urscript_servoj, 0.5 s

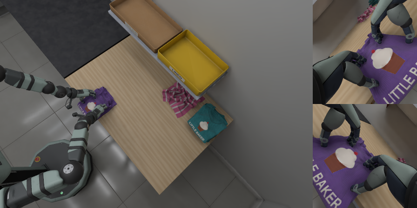R joints 85 26 70 84 31 23 -51, 592 -56 840, 1 16 -99, 97 23 5, 66, tips 13 -2 104, 17 75 105, 3 79 104, -10 79 102. L joints 107 4 24 85 6 14 -17, 595 51 841, 2 -15 -99, -97 25 -5, 64, tips 13 0 105, 17 -75 105, 3 -79 105, -11 -76 102. Torso joints 755. Base. Camera 594 -504 1963, 26 20 -95, 73 -68 6
servoj([1.4802, 0.4541, 1.2222, 1.4653, 0.5409, 0.4086, -0.8916]) # right
rq_move(45) # right
set_thumb([0.013, -0.002, 0.104]) # right
set_index([0.017, 0.075, 0.105]) # right
set_middle([0.003, 0.079, 0.104]) # right
set_ring([-0.010, 0.079, 0.102]) # right
servoj([1.8641, 0.0679, 0.4192, 1.4782, 0.0982, 0.2487, -0.2975]) # left
rq_move(52) # left
set_thumb([0.013, 0.000, 0.105]) # left
set_index([0.017, -0.075, 0.105]) # left
set_middle([0.003, -0.079, 0.105]) # left
set_ring([-0.011, -0.076, 0.102]) # left
set_torso([0.755])
set_base([0.000, 0.000, 0.0000])

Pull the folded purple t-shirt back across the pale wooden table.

servoj([1.5044, 0.4696, 1.2280, 1.4983, 0.5569, 0.4133, -0.8758]) # right
rq_move(72) # right
set_thumb([0.013, 0.004, 0.105]) # right
set_middle([0.003, 0.078, 0.105]) # right
set_ring([-0.011, 0.076, 0.102]) # right
servoj([1.8941, 0.0741, 0.4230, 1.5067, 0.1025, 0.2555, -0.2933]) # left
rq_move(110) # left
set_thumb([0.013, -0.011, 0.105]) # left
set_index([0.017, -0.070, 0.106]) # left
set_middle([0.003, -0.073, 0.105]) # left
set_ring([-0.011, -0.074, 0.102]) # left
set_base([0.000, 0.000, -0.0001])
